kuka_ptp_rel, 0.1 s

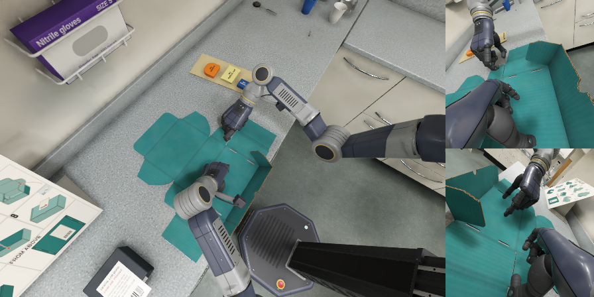R joints 5 37 6 61 42 -98 -86, 536 -137 29, 0 14 -99, 13 98 14, 30, tips 16 16 107, 16 78 108, 6 43 74, -10 40 66, -21 39 59. L joints 25 35 -51 77 60 -81 -41, 465 35 25, -20 -7 -98, -34 94 0, 49, tips 15 -2 125, 15 -90 126, 6 -43 74, -10 -40 66, -21 -39 59. Torso joints 670. Base. Camera 410 200 694, 18 -37 -91, -83 -55 6

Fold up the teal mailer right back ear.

R: PTP_REL {A1 0.69, A2 2.39, A3 -0.42, A4 -4.27, A5 -0.02, A6 0.13, A7 -2.80}
L: PTP_REL {A1 1.69, A2 -2.79, A3 -1.58, A4 4.41, A5 -4.37, A6 1.01, A7 0.27}
L: GRIP(42.5)
L: SET_thumb({thumb_x 0.0, thumb_y -7.6, thumb_z 0.0})
L: SET_index({index_x 0.1, index_y 8.1, index_z -0.1})
L: SET_middle({middle_x 0.0, middle_y 1.0, middle_z -1.1})
L: SET_ring({ring_x 0.0, ring_y 0.7, ring_z -1.2})
